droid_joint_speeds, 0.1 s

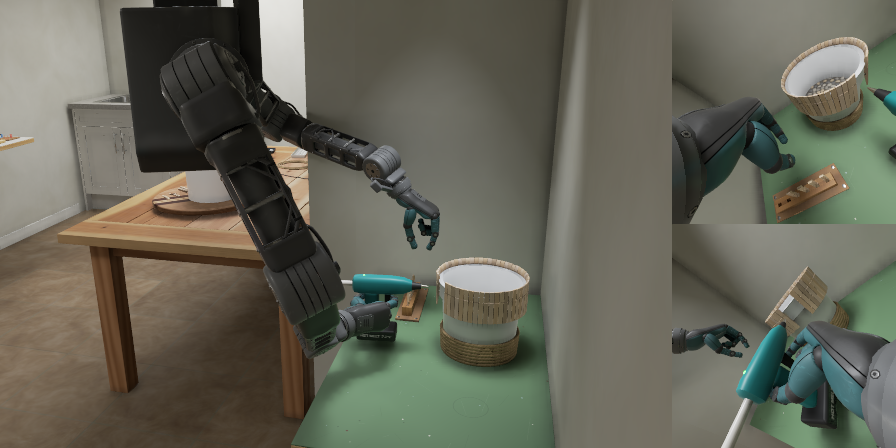R joints 27 23 -103 79 -88 -54 -138, 352 82 125, 24 97 -7, 97 -24 -3, 34, tips 14 15 124, 14 84 125, 6 45 63, -10 44 56. L joints 25 58 -54 110 35 -46 33, 491 230 192, 0 -2 -100, -93 36 -1, 10, tips 15 -29 124, 15 -65 126, 6 -43 75, -10 -40 66. Torso joints 665. Camera 137 -1215 735, 9 95 -31, 99 -10 -2

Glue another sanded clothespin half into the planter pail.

[0.02, 0.00, -0.01, -0.01, -0.02, 0.02, 0.00, 0.80, 0.000, 0.000, 0.000, 0.000, 0.000, 0.000, 0.000, 0.000, 0.000, 0.000, 0.000, 0.000, -0.14, 0.14, -0.06, -0.42, 0.21, 0.57, -0.31, 0.89, 0.000, 0.000, 0.000, 0.000, 0.000, 0.000, 0.000, 0.000, 0.000, 0.000, 0.000, 0.000, 0.000]
